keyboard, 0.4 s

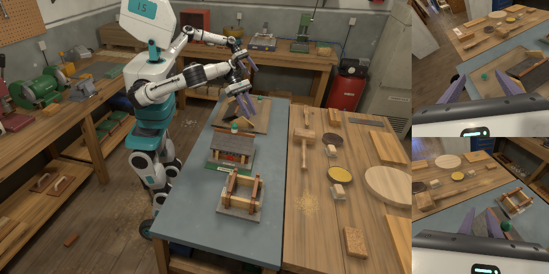R 226 644 1082, 44 69 -57, -79 1 -61, 32. L 326 675 1703, 58 62 -52, -67 0 -75, 89. Base. Camera 881, 0 59 81, 100 -1 0

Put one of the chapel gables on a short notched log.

R> d3 r22 w98 q15
